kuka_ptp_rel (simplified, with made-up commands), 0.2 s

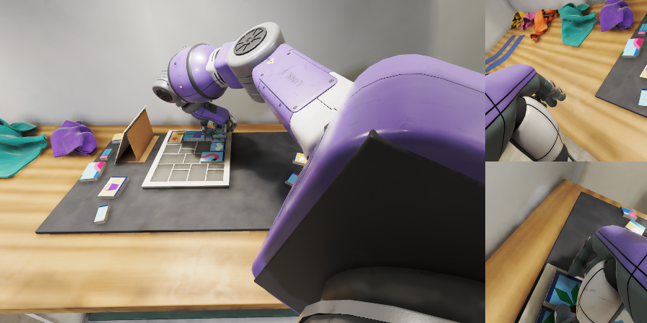R joints -44 132 48 54 88 -97 157, 516 -553 32, 10 -23 -97, -87 -49 3, 24, tips 16 20 107, 17 74 108, 6 45 65, -10 42 58. L joints 121 14 -64 113 57 -115 82, 484 -31 206, 0 0 -100, -100 0 0, 96, tips 15 12 123, 21 -106 124, 4 -106 125, -13 -107 122. Torso joints 313. Base. Head -61 40. Camera 158 -74 404, 38 -67 -64, -87 -49 0

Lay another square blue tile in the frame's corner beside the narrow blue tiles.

R: PTP_REL {A1 -0.39, A2 0.06, A3 -0.03, A4 -0.17, A5 0.07, A6 0.29, A7 0.21}
R: GRIP(8.8)
